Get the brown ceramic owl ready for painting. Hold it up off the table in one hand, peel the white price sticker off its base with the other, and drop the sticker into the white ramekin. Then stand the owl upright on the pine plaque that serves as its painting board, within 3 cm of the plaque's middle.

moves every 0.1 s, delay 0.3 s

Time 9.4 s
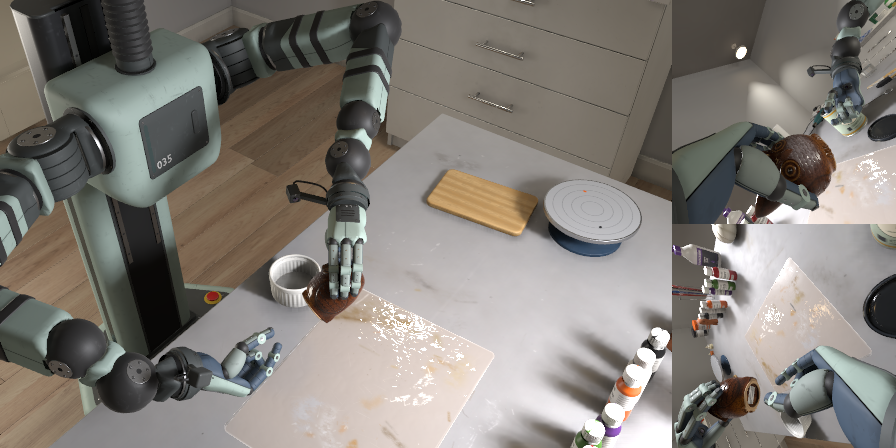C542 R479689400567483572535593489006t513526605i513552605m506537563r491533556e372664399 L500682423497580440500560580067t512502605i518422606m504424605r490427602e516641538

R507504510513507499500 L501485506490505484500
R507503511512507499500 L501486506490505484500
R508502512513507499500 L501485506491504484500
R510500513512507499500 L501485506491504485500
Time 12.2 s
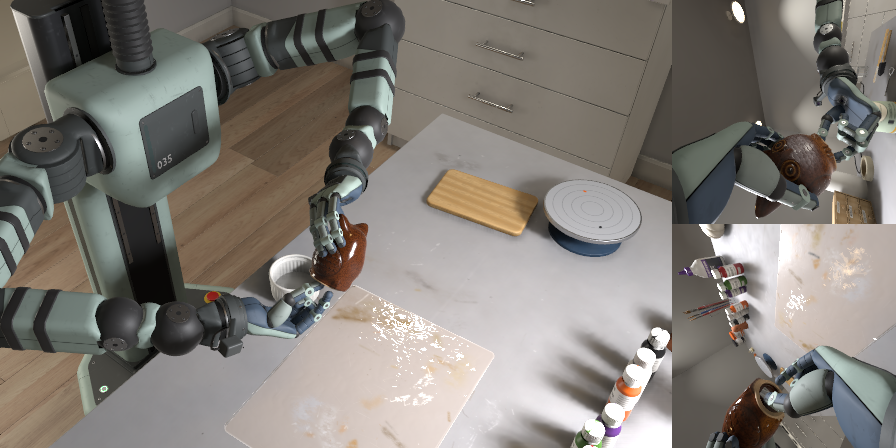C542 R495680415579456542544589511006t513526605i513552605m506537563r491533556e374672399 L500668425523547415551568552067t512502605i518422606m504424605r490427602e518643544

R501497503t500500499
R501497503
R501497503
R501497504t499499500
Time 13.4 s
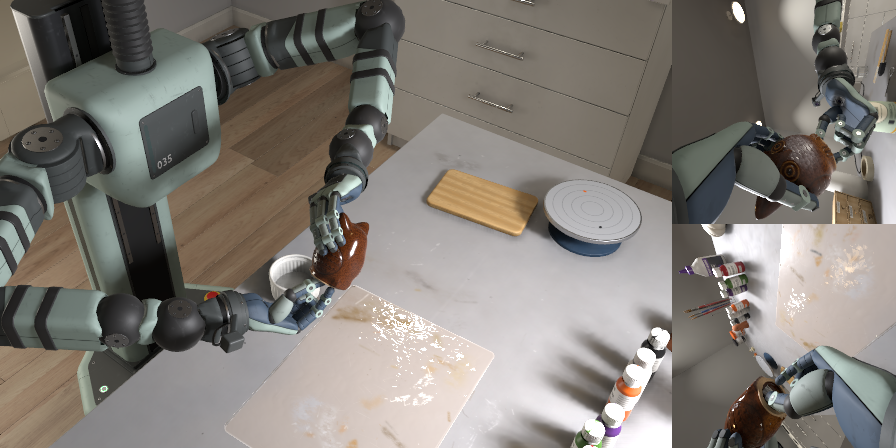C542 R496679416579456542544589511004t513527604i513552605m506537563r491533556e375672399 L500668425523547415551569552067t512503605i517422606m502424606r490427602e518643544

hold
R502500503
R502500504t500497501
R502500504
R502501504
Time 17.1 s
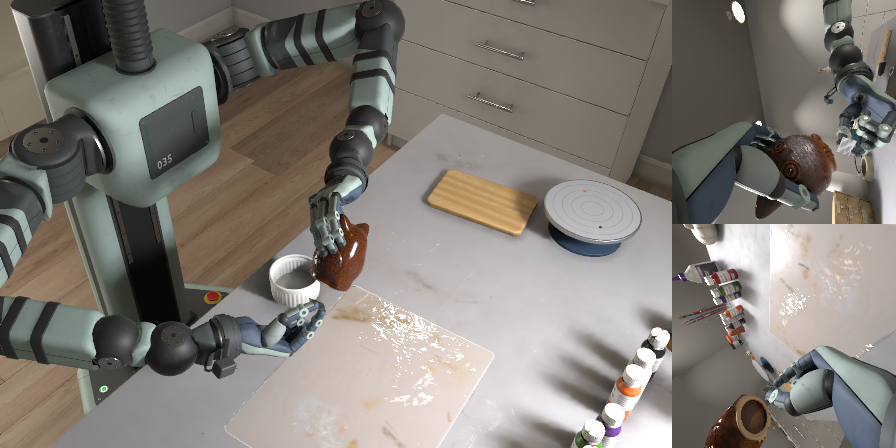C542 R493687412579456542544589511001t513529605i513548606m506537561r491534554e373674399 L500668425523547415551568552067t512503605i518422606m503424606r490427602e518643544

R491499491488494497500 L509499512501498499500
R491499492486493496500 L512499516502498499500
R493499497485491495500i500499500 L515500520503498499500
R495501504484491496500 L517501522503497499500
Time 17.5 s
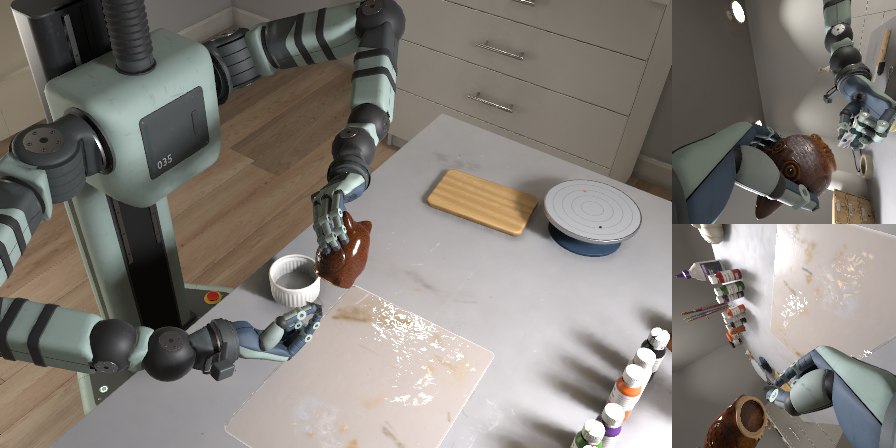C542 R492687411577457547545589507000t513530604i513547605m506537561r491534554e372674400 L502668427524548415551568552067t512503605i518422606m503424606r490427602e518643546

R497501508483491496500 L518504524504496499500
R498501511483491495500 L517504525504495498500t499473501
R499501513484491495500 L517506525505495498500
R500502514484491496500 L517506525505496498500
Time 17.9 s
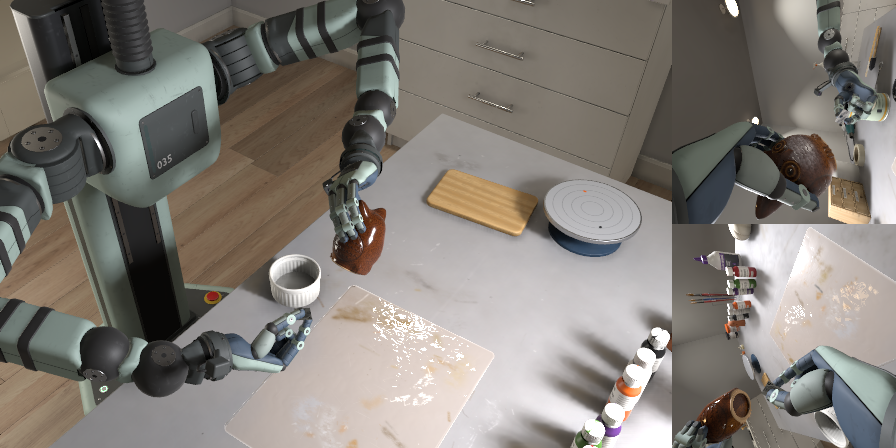C542 R488688410566467567552585492000t512530604i513547605m506537561r491534554e373671399 L509669435528551419550565558067t512503605i518422606m503424606r490427602e519641557

R500502515484491496500 L517506525505496498500e499503523
R500501515484491495500 L517507525505495498500
R500501515484491495500 L517507525505495498500
R499501514484492496500 L516506524505495498500
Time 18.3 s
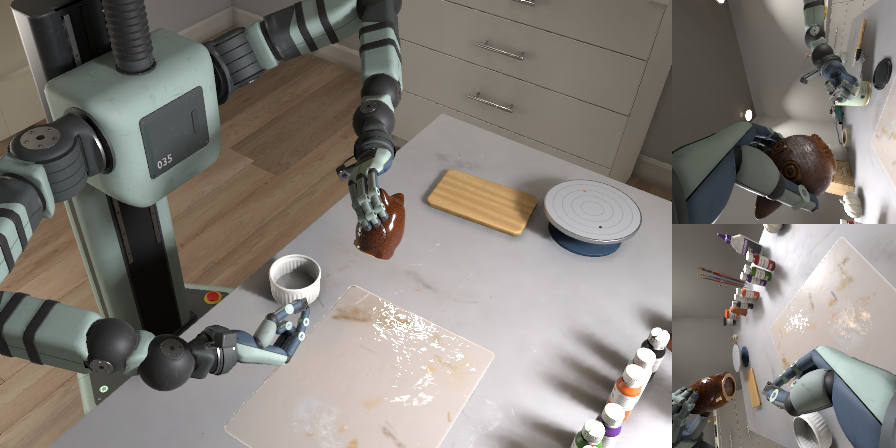C542 R487689415556479580558579480000t512530604i513547605m506537561r491534554e375669399 L516672445534555424548560565067t512503605i518422606m503424606r490427602e518640564

R499501514484492496500 L516506523505495498500
R499501515484491495500 L516506524505495498500
R499502515484491495500 L517507525505495499500
R499501515484491496500 L516506524505496499500
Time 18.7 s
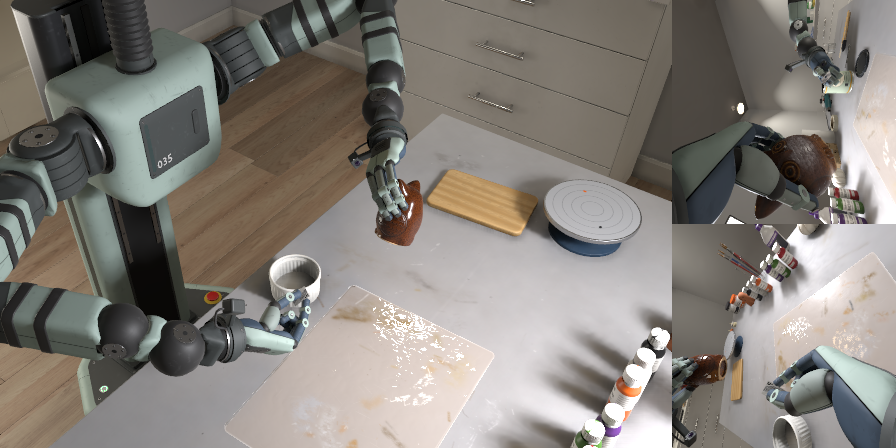C542 R487690421544496590567568471000t512530604i513547605m506537561r491534554e378666398 L524675455541559431544553572067t512503605i518422606m503424606r490427602e516641574

R500501515484491496500e509495499 L516506524505496498500
R500501515484491495500 L516506524505495498500t501473501i499516501
R499501515484491495500 L516507524505495498500
R499501515484491495500 L516507524505495498500
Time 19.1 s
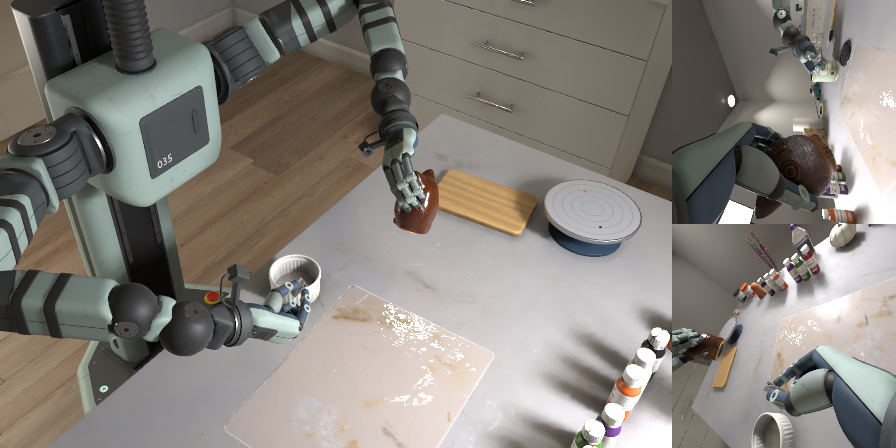C542 R487692428532516593575556465000t512530604i513547605m506537561r491534554e381663398 L532679466547563439540547579067t512503605i518422606m503424606r490427602e514641583

R499501516484491496500 L516506524505495498500
R499501515484492496500 L516506524505495498500
R498501516484491495500 L517506524505495498500
R498501516484491495500 L516507524505496498500e496510512
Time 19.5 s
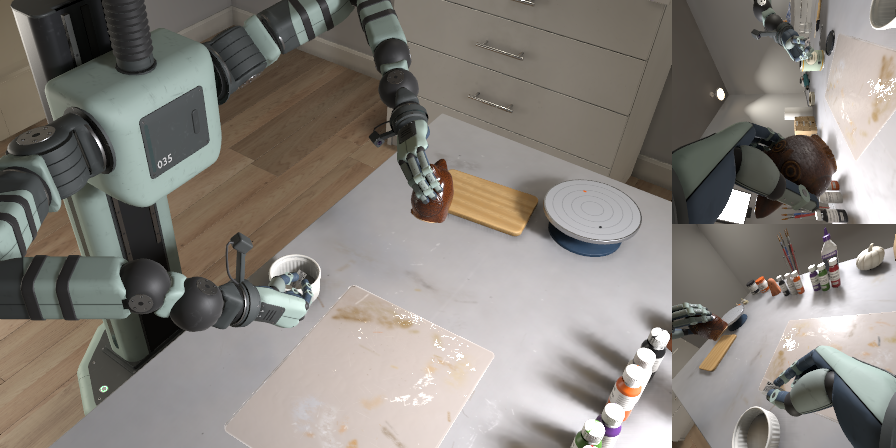C542 R486693434521536591584541464000t512530604i513547605m506537561r491534554e384660398 L539682476553566447536539585067t512503605i517422606m503424606r490427602e511643590

R499501516484491496500 L516507523505496498500
R499501516484491496500 L516507524505495498500
R499501515484492495500 L516506524505495498500
R498502516484491495500 L516506524505495498500
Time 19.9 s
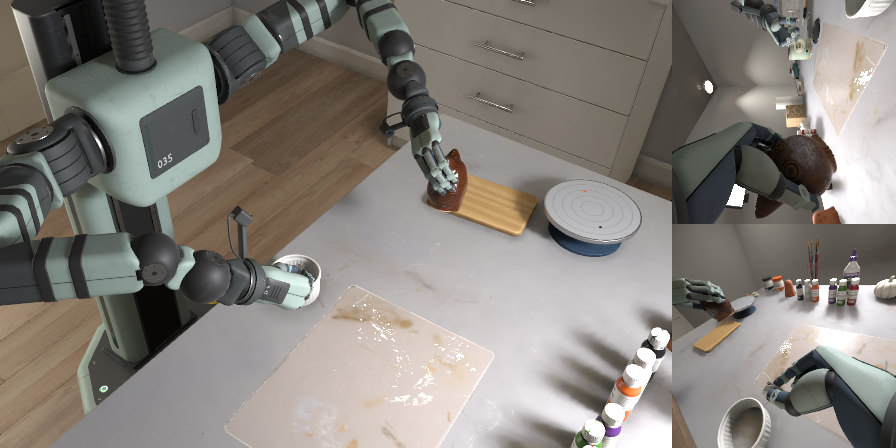C542 R486695441512559580591525468000t512530604i513547605m506537561r491534554e388654399 L548686488559568457530531590067t512503605i517422606m503424606r490427602e508648598

R497502516484491495500 L516506523505495498500
R498501516484491495500 L516507523505495498500
R498502516484492496500 L515507523505495498500
R498502516484491496500e515491505 L516507524505495498500
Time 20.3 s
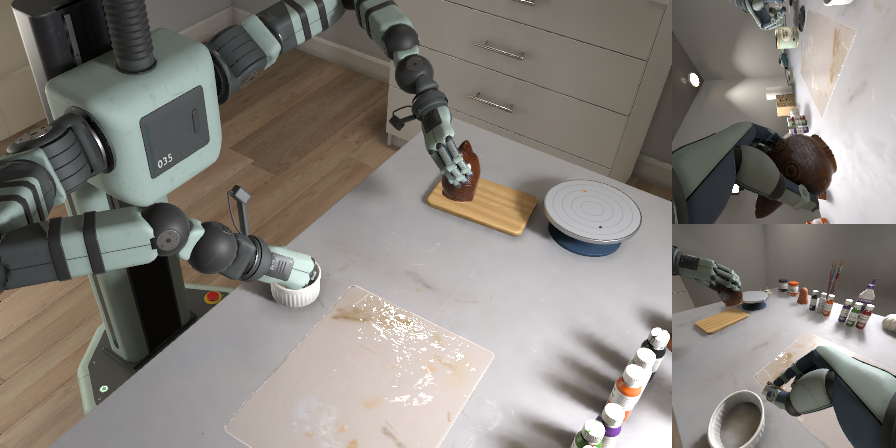C542 R486697447507576565596512476000t512530604i513547605m506537561r491534554e392650400 L556689498564569466524524594067t512503605i517422606m503424606r490427602e506651603

R498502516484491495500e515492505 L516506523505495498500
R498502516484491495500 L516506523506495498500
R498503515484491495500 L515507523506495498500
R497505514484491496500 L514511522505495498500
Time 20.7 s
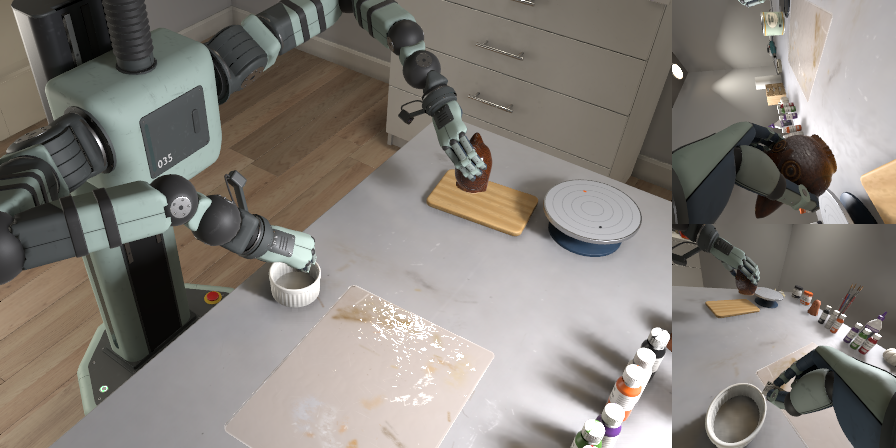C542 R485698454505589546599500488000t512530604i513547605m506537561r491534554e398645402 L563693509568569476518516597067t512503605i517422606m503424606r490427602e504655606

R497505514484492496500 L514513521505495498500
R498507512484492495500 L512516517506495498500
R498509509484491495500 L507520511506495498500
R497512506485491496500 L502520505505495498500
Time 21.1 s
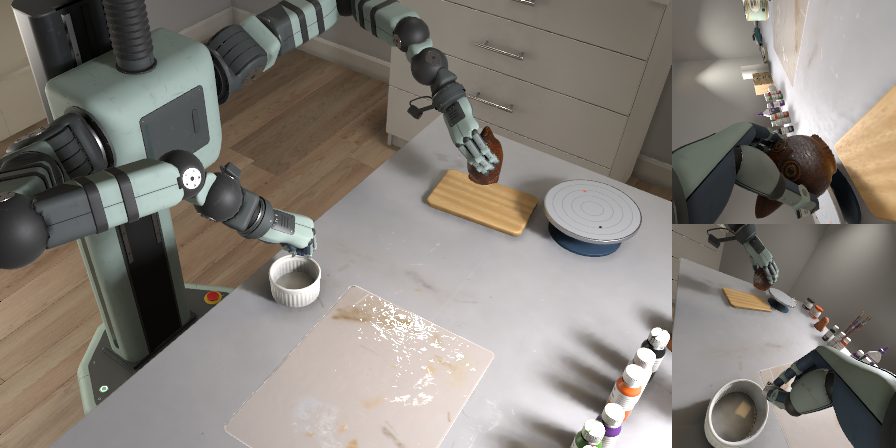C542 R485700459507596527600493500000t512530604i513547605m506537561r491534554e403641405 L570697517571569485512509599067t512503605i517422606m503424606r490427602e503657607

R497514504486492496500 L499518501504496498500
R498513502488493496500 L498513499503498498500
R499510501491495497500 L498508499502499499500
R498506501495497498500 L498504500
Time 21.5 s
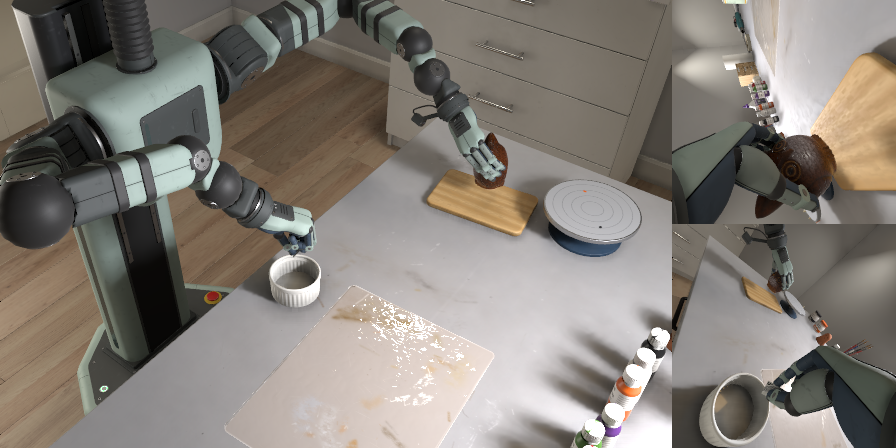C542 R484705463512599502598488517000t512530604i513547605m506537561r491534554e411637409 L574706523573568498503500600067t512503605i517422606m503424606r490427602e504657606

L498501500500499500500
hold
R499499499
hold
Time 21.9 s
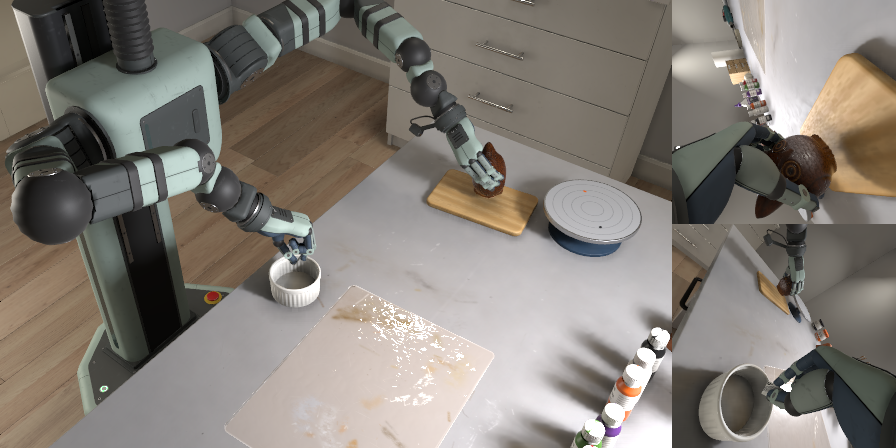C542 R484709463516598491596486525000t512530604i513547605m506537561r491534554e414638410 L574710523574567500502497600067t512503605i517422606m503424606r490427602e505657605

R499499500
hold
hold
L498498499
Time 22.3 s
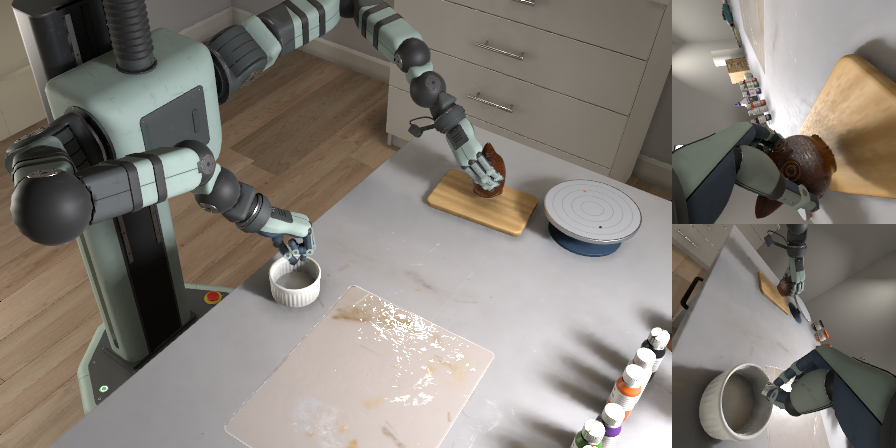C542 R485709463516598491596486525000t512530604i513547605m506537561r491534554e414638410 L574710523574567501501498600067t512503605i517422606m503424606r490427602e505656605

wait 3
R500500501t500501500
R502501501t499500500i500499500
R505502502t500499500i500501500
R507503503
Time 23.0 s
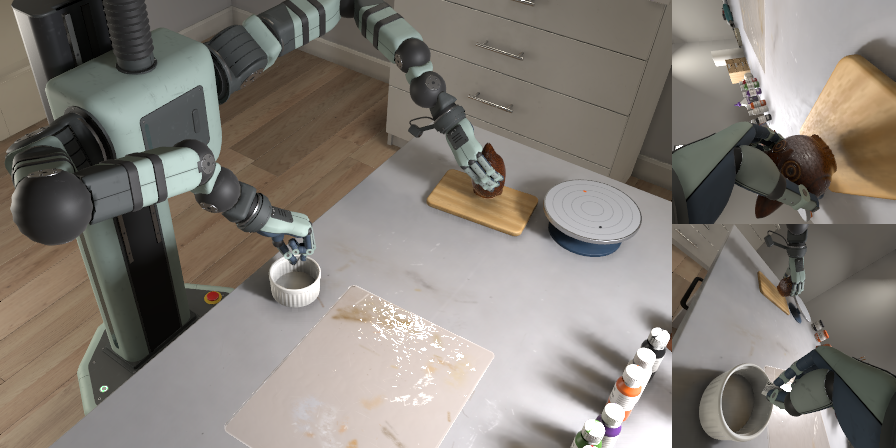C542 R485709463516598491596486525000t512530604i513547605m506537561r491534554e414638411 L574710523574567501501498600067t512503605i517422606m503424606r490427602e505656605

R508504505t501499500i500502500e512507503
R509504505t500498500
R509504505t500494500i499506500
R510504505t500491500i499509500m500500501r500500501
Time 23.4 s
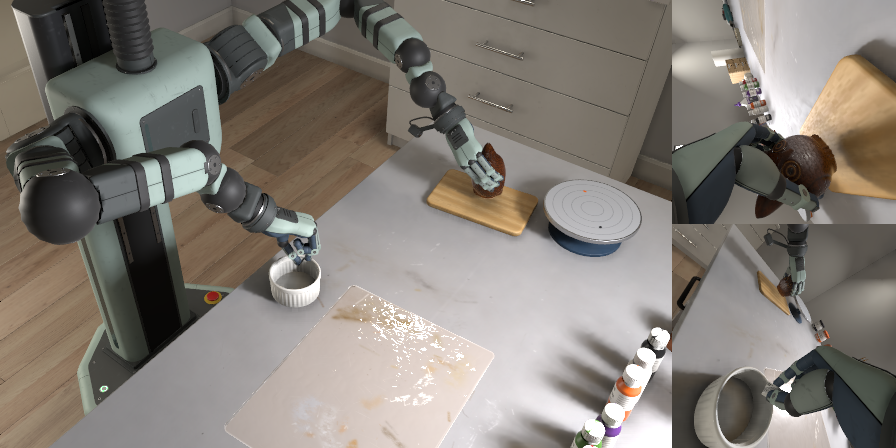C542 R487710464516598491596486525000t512529604i513548605m506537561r491534554e416638411 L574710523574567501501498600067t512503605i517422606m503424606r490427602e505656605

R508503504t500488500i499512500
R506502503t500488500i500513500
R504501502i500509500m500500501
R503501501r500499501
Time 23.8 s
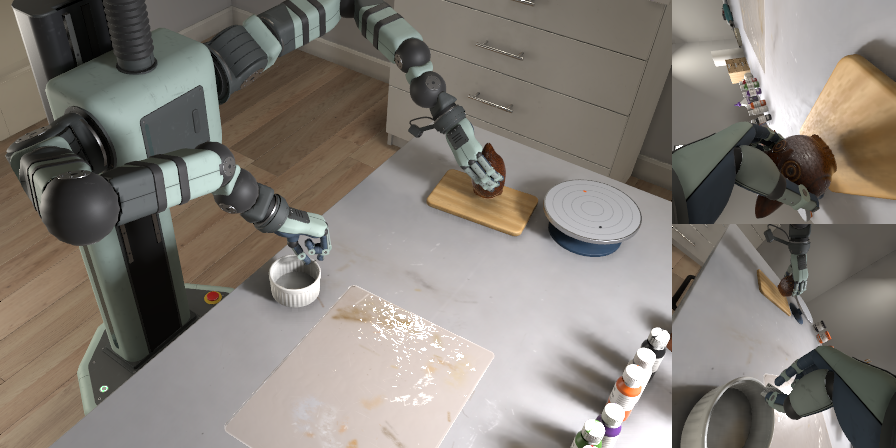C542 R492712466516598491596487525010t512523604i513554605m506537561r491534554e422641414 L574710523574567501501498600067t512503605i517422606m503424606r490427602e505656605

hold
hold
hold
hold
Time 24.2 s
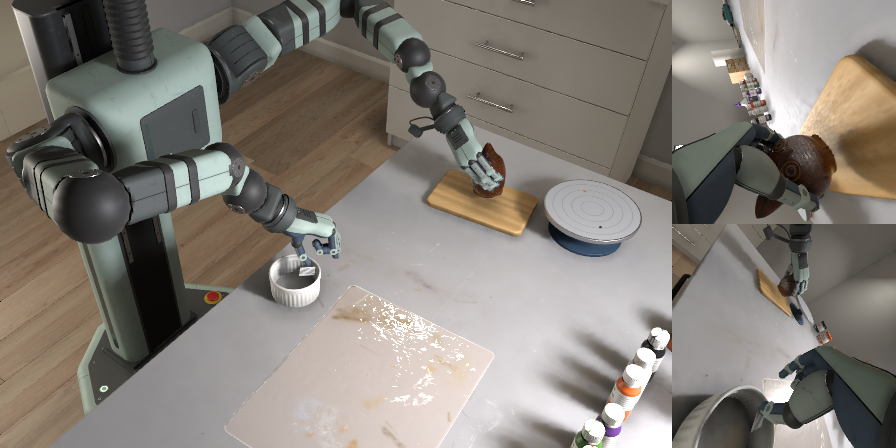C542 R494713467516598491596486525025t512513604i513565605m506537562r491534555e424641414 L574710523574567501501498600067t512503605i517422606m503424606r490427602e505656605

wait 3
R498499499
hold
R498500499
Lt500473500i501517500
hold
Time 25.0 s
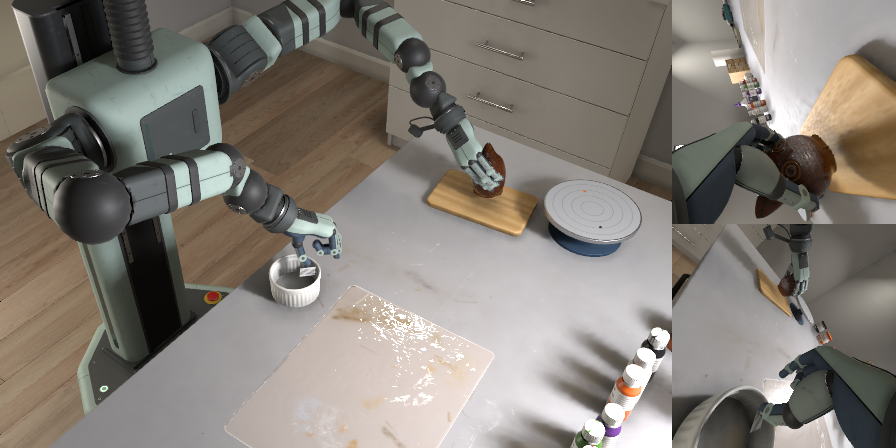C542 R494713467516598491596486525025t512513604i513565605m506537562r491533556e424641414 L574710523574567501501498600067t512503605i517422606m503424606r490427602e505656605

hold
R497502495500501500500
R495505489
R494507487 Lt500472501i499515500m500511499
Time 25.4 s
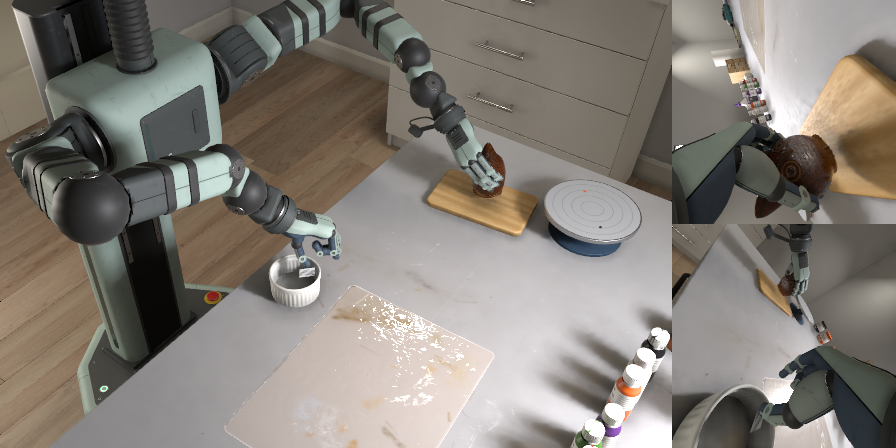C542 R494713467516598491596486525025t512513604i513565605m506537562r491533556e424641414 L574710523574567501501498600067t512504605i518423606m503425606r490427602e505656605

R494509487
R496510491
R497511494
R498509497
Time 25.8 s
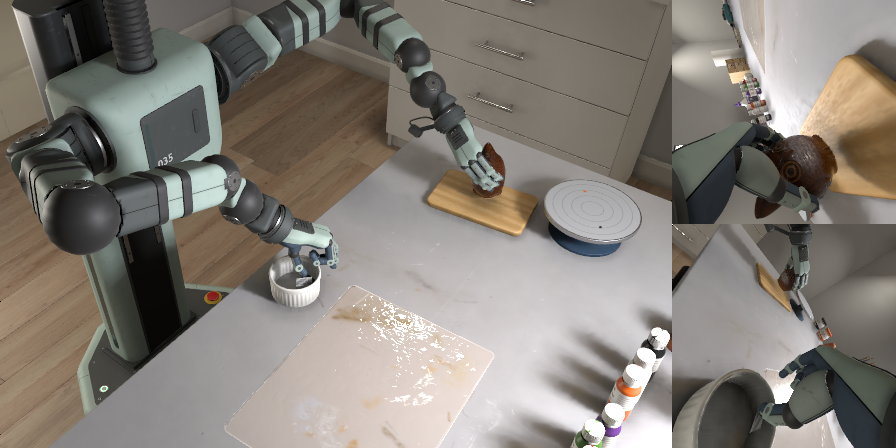C542 R492716462516598491596486524025t512513604i513565605m506537562r491533556e420644411 L574710523574567501501498600067t512503605i518423606m503425606r490427602e505656605

R499507500
R499505500
R499504499
R499503498 Lt502472501
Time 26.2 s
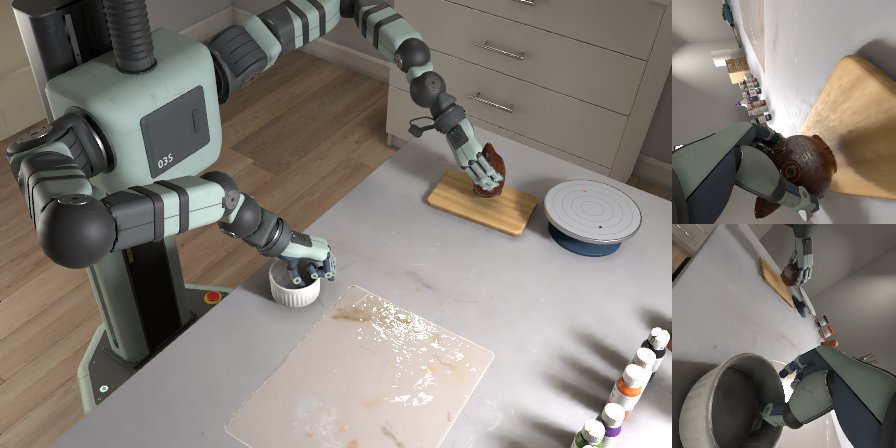C542 R492720460516598491596486524025t512513604i513565605m506537562r491533556e420647409 L574710523574567501501498600067t512503605i518423606m503425606r490427602e505656605

R499502498
R499499500
R498495501
R498485504
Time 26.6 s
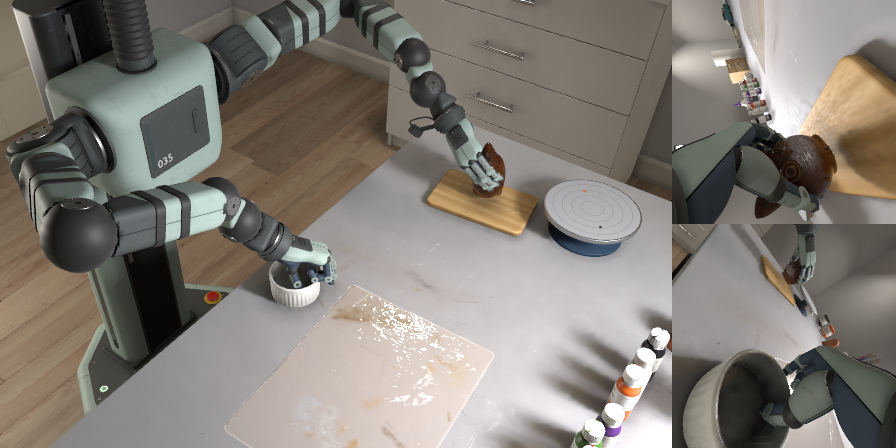C542 R492722459516598491596487524025t512513604i513565605m506537562r491533556e420648409 L574710523574567501501498600067t512503605i518423606m503425606r490427602e505656605

R498475506e498486504
R498466508
R498460508
R498461508
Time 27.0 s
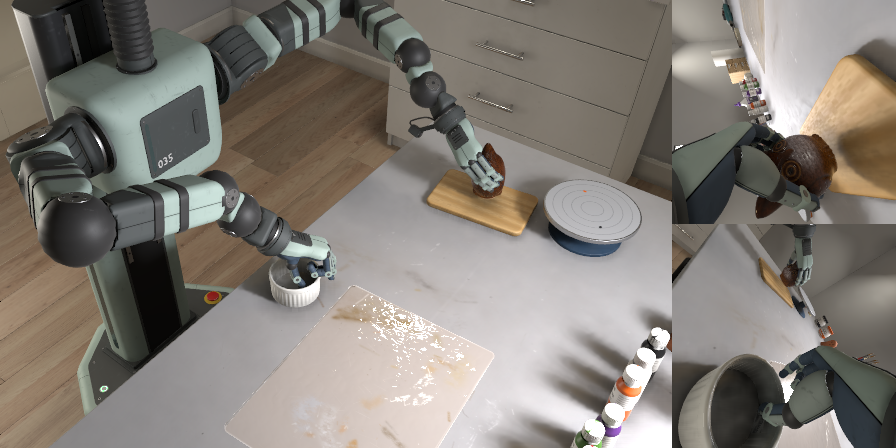C542 R492718461516598491596486524025t512513604i513565605m506537562r491533556e419646410 L574710523574567501501498600067t513503605i518423606m503425606r490427602e505656605

R498468507
R499482504
R499494501
hold
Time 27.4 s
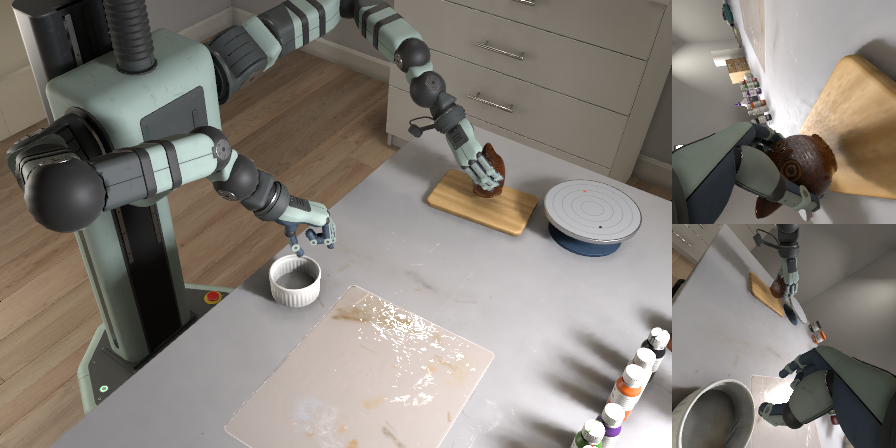C542 R492702464516598491596486524025t512513604i513565605m506537562r491533556e417636413 L574710523574567501501498600067t513503605i518423606m503425606r490427602e505657605

hold
L498499500
L498501500
L498503500
L499504500
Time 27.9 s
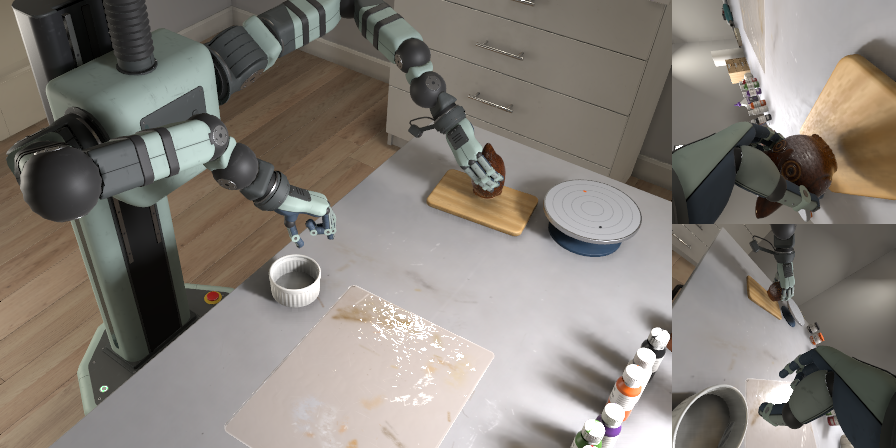C542 R492699465516598491596487524025t512513604i513565605m506537562r491533556e417632415 L574710523574567501501498600067t513503605i518423606m503425606r490427602e505657605

L499504500
L498504500
L498504500
L498505500
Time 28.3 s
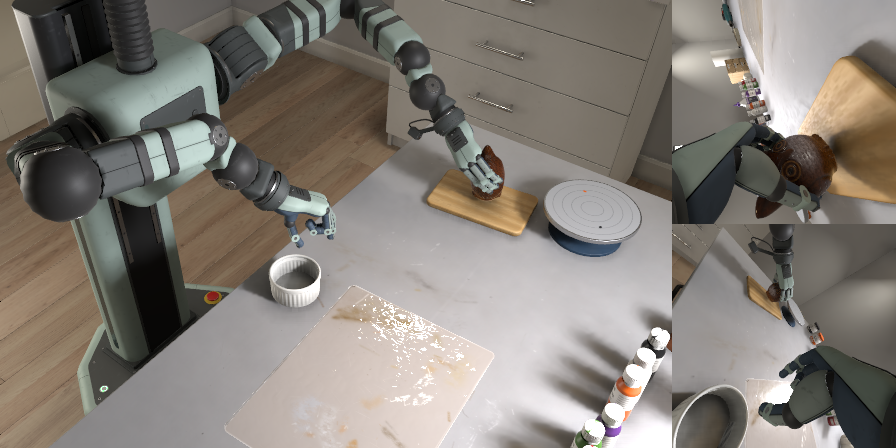C542 R492699465516598491596487524025t512513604i513565605m506537562r491533556e417632415 L574712523574567501501498600067t513503605i518423606m503425606r490427602e506657605

L499504500
L499503500
L499502500
L498503501
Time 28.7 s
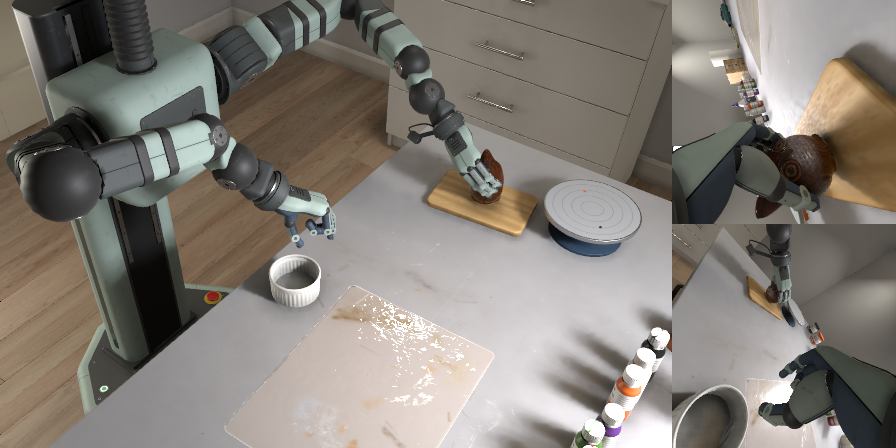C542 R492699465516598491596487524025t512513604i513565605m506537562r491533556e417632415 L574715523574567501501498600067t513503605i518423606m503425606r490427602e506657604

L499498500
L499498500
hold
hold
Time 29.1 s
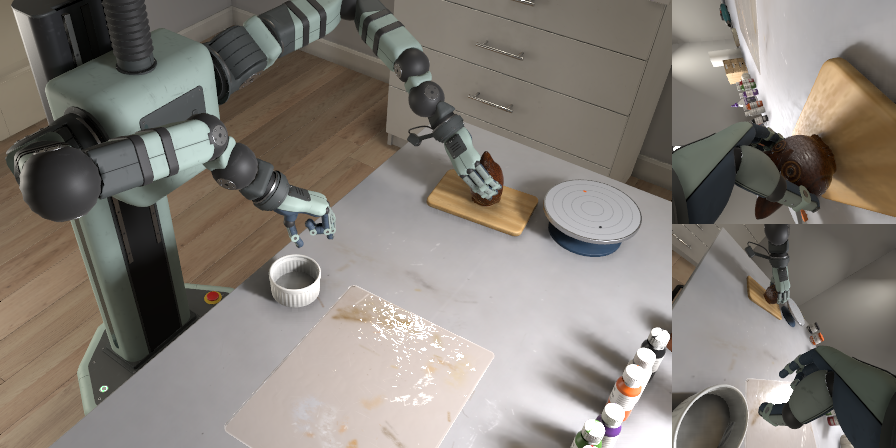C542 R491699465516598491596486524025t512513604i513565605m506537562r491533556e417632415 L574715523574567501501498600067t513503605i517423606m503425606r490427602e506657604

hold
hold
Lt500485502i500509501m500506500
Lt500499500i500501500m500501500
Lt500501500i500499500m500499500r500499500
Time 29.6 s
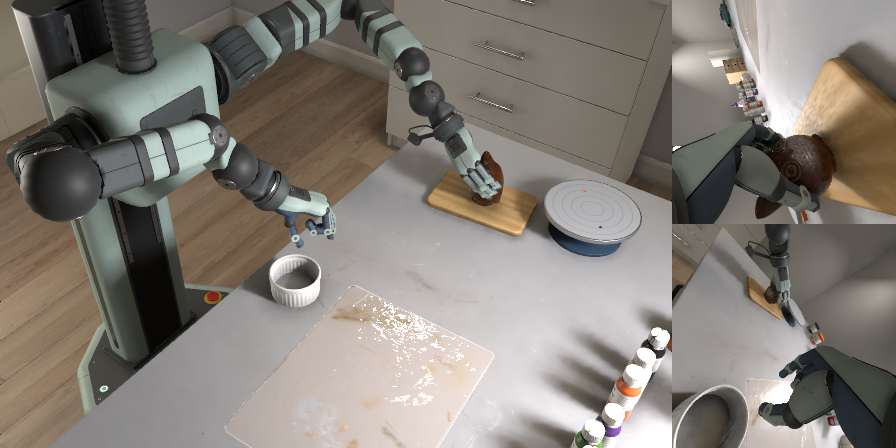C542 R492699465516598491596487524025t512513604i513565605m506537562r491533556e417632415 L574715523574567501501498600067t513504605i518423606m503425606r490427602e506657604

hold
Lt500499500i500499500m500499500r500498500
Lt500499500i500499500m500498500r500498500
Lt500503499i500497500m500495500r500495500
Lt500509496i500491498m500489499r500491500
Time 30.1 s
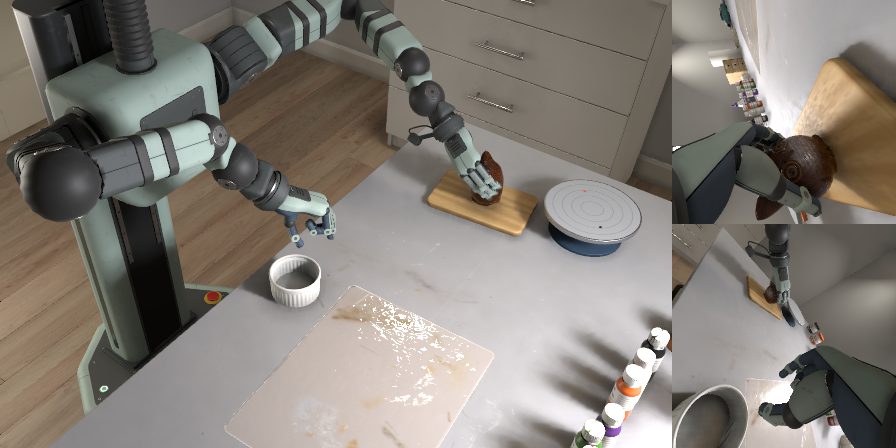C542 R492699465516598491596487524025t512513604i513565605m506537562r491533556e417632415 L574715523574567501501498600072t513507604i518421606m503424606r490426602e506657604

Lt500512494i500487496m500484497r500486499
Lt500508496r500486498
Lt500503498r500489498
Lt501499501m500497499
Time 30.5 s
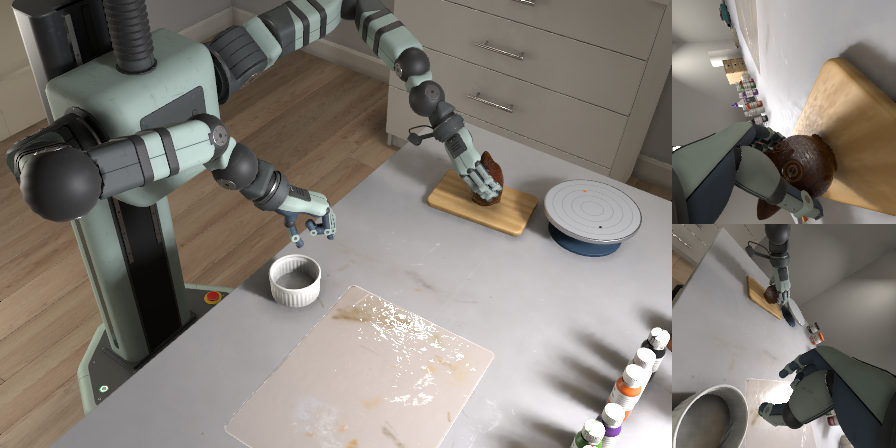C542 R492699465516598491596487524025t512513604i513565605m506537562r491533556e417632415 L574715523574567501501498600081t513511603i518415605m503416606r489419602e506657604

Lt500499501i500499499r500497499
hold
hold
hold
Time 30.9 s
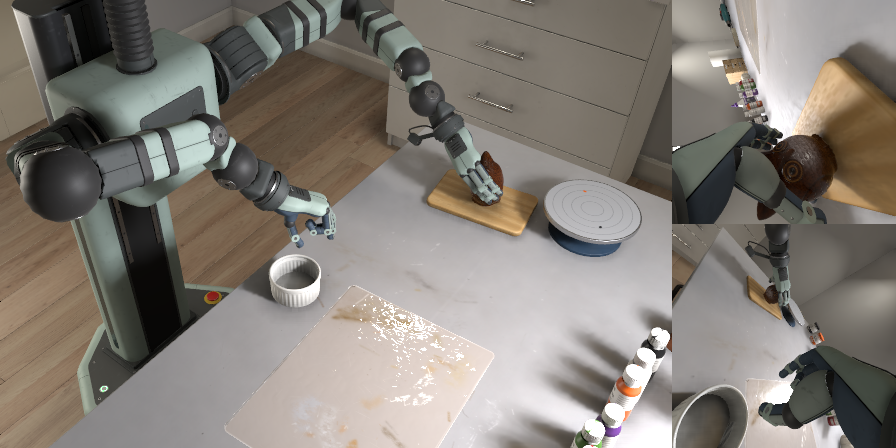C542 R492699465516598491596487524025t512513604i513565605m506537562r491533556e417632415 L574715523574567501501498600081t514516600i518407602m503406603r489406600e506657604

L496497500
L491492500
L486486500
L480481500
L477476500
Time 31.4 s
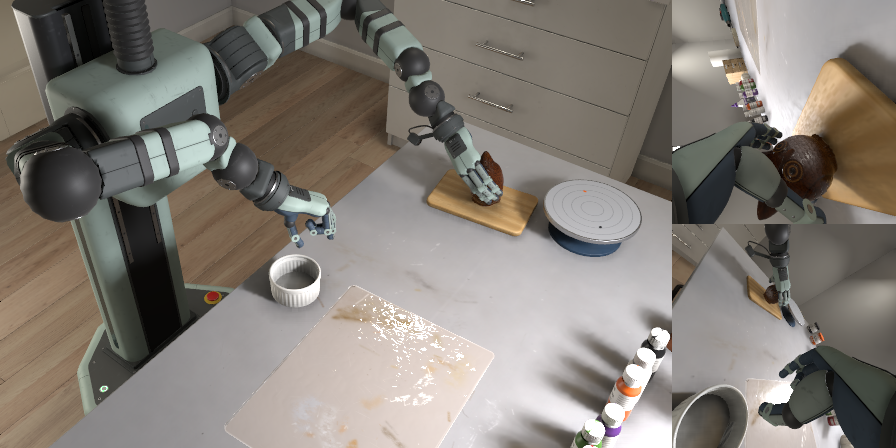C542 R492699465516598491596487524025t512513604i513565605m506537562r491533556e417632415 L573715523574567501501498600081t513515601i518407602m503405603r489405600e506657604

L476471500
L476467499e496504505
L478466499e498502503
L481471500
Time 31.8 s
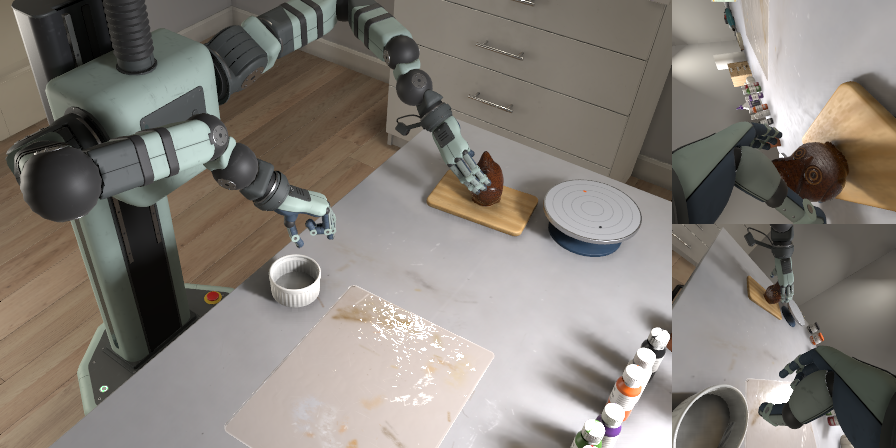C542 R492699465516598491596487524025t512513604i513565605m506537562r491533556e417632415 L565706523574567501501498600081t513515601i518407602m503405603r489405600e502661610

L487479499
L492485499
hold
L498498500
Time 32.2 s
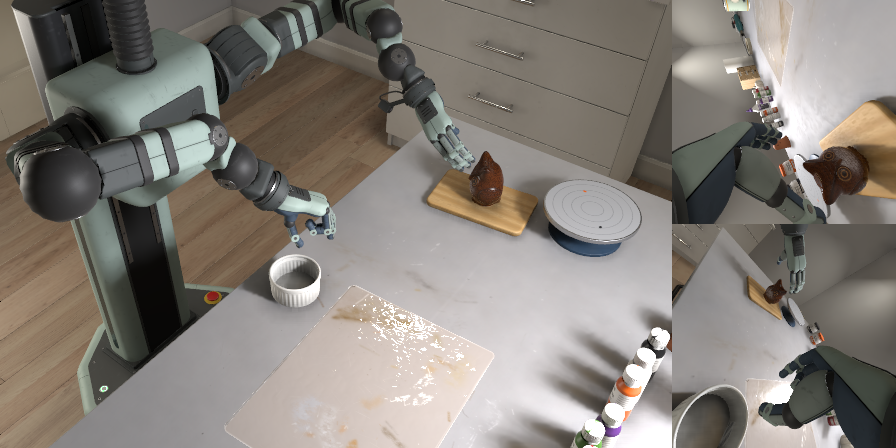C542 R492699465516598491596486524025t512513604i513565605m506537562r491533556e417632415 L557694523574567501501497600081t513515601i518407602m503405603r489405600e501661610

hold
hold
hold
hold
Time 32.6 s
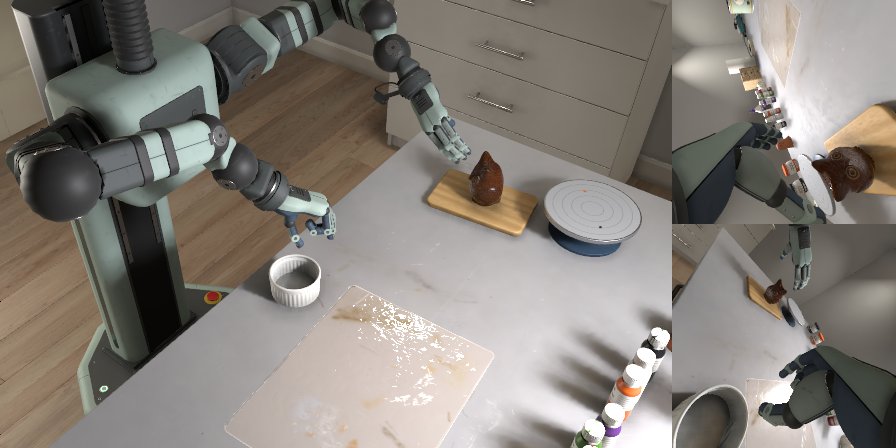C542 R492699465516598491596487524025t512513604i513565605m506537562r491533556e417632415 L555691523574567501501497600081t513515601i518407602m503405603r489405600e501660610

hold
hold
hold
hold
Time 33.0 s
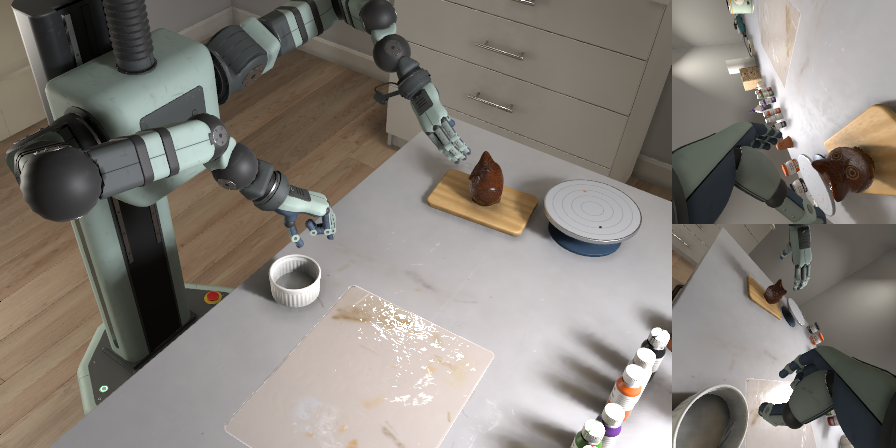C542 R492699465516598491596487524025t512513604i513565605m506537562r491533556e417632415 L555691523574567501501497600081t513515601i518407602m503405603r489405600e501660610

hold
hold
hold
hold
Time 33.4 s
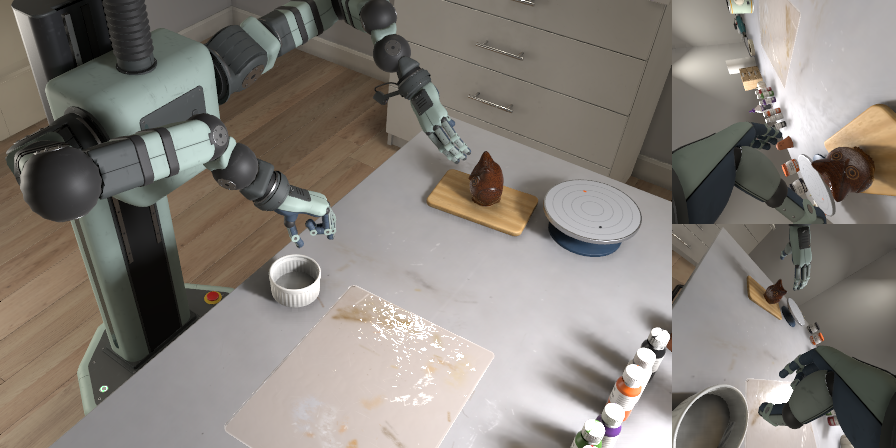C542 R492699465516598491596487524025t512513604i513565605m506537562r491533556e417632415 L555691523574567501501497600081t513515601i518407602m503405603r489405600e501660610

done
